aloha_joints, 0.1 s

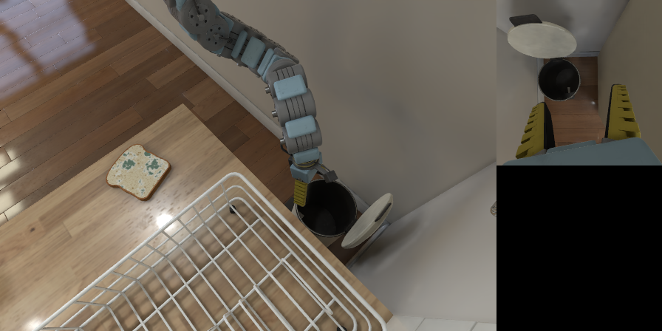R joints 20 4 -25 30 -47 -35 134, 613 -94 679, 32 -3 -95, 6 -100 6, 92. Torso joints 124. Base. Camera 677 -435 1467, -29 33 -90, 78 62 -3
[0.346, 0.068, -0.435, 0.530, -0.820, -0.613, 2.332, 1.00, 0.124, 0.000, 0.000, 0.000]

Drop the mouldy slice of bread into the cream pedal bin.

[0.360, 0.064, -0.439, 0.525, -0.816, -0.605, 2.332, 1.00, 0.150, 0.000, 0.000, 0.000]
